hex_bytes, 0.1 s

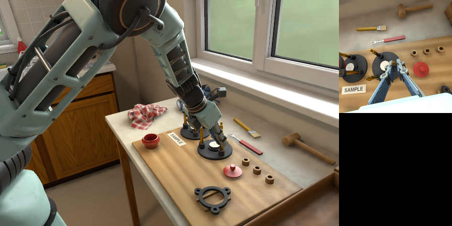R 139 446 707, 43 86 28, 55 -1 -84, 11. Camera 529, -3 42 90, 100 8 0

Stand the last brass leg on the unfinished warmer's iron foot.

7F47FF818800800800FFF
